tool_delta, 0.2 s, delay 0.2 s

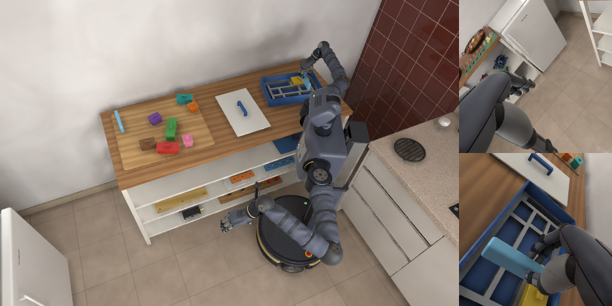R 528 1426 1750, 9 100 2, -97 10 -23, 14, tips 14 33 124, 23 62 125, 5 62 125, -10 43 56, -22 42 51. L 46 1330 630, 0 100 0, 100 0 6, 96, tips 15 12 123, 21 -106 124, 4 -106 125, -13 -107 122, -28 -104 102. Base. Camera 1572, 1 79 61, 100 -1 0

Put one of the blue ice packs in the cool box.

R483420517502500501486t502526489i498486495m500487494r500500500l501500500 L500500500
